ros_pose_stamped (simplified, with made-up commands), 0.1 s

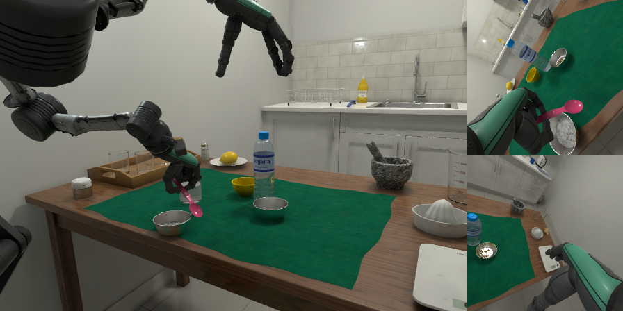R 552 64 390, 0 0 -100, 100 0 0, 96, tips 15 -12 123, 21 106 124, 4 106 125, -13 107 122, -28 104 102. L 414 238 106, -14 20 -97, -83 -55 1, 3, tips 18 -33 106, 18 -59 108, 6 -43 69, -10 -41 61, -21 -40 55. Camera 387 -527 371, 20 95 -23, 98 -21 -3
right_pose: {position: {x: 0.5517, y: 0.0639, z: 0.3900}, orientation: {x: -0.707, y: -0.708, z: 0.001, w: 0.001}}
right_gripper: {position: 0.0960}
right_thumb: {thumb_x: 0.0149, thumb_y: -0.0120, thumb_z: 0.1231}
right_index: {index_x: 0.0211, index_y: 0.1056, index_z: 0.1242}
right_middle: {middle_x: 0.0039, middle_y: 0.1063, middle_z: 0.1253}
right_ring: {ring_x: -0.0126, ring_y: 0.1067, ring_z: 0.1216}
right_little: {little_x: -0.0282, little_y: 0.1044, little_z: 0.1022}
left_pose: {position: {x: 0.4138, y: 0.2376, z: 0.1064}, orientation: {x: -0.875, y: 0.468, z: 0.111, w: 0.056}}
left_gripper: {position: 0.0033}
left_thumb: {thumb_x: 0.0177, thumb_y: -0.0330, thumb_z: 0.1060}
left_index: {index_x: 0.0185, index_y: -0.0593, index_z: 0.1079}
left_middle: {middle_x: 0.0064, middle_y: -0.0433, middle_z: 0.0685}
left_ring: {ring_x: -0.0097, ring_y: -0.0407, ring_z: 0.0609}
left_little: {little_x: -0.0211, little_y: -0.0396, little_z: 0.0554}

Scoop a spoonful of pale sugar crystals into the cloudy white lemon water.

right_pose: {position: {x: 0.5517, y: 0.0641, z: 0.3900}, orientation: {x: -0.707, y: -0.707, z: 0.001, w: 0.001}}
left_pose: {position: {x: 0.3794, y: 0.2764, z: 0.1101}, orientation: {x: -0.867, y: 0.459, z: 0.173, w: 0.087}}
left_gripper: {position: 0.0008}
left_thumb: {thumb_x: 0.0177, thumb_y: -0.0340, thumb_z: 0.1060}
left_index: {index_x: 0.0191, index_y: -0.0556, index_z: 0.1063}
left_middle: {middle_x: 0.0064, middle_y: -0.0433, middle_z: 0.0689}
left_ring: {ring_x: -0.0098, ring_y: -0.0408, ring_z: 0.0606}
left_little: {little_x: -0.0207, little_y: -0.0396, little_z: 0.0553}
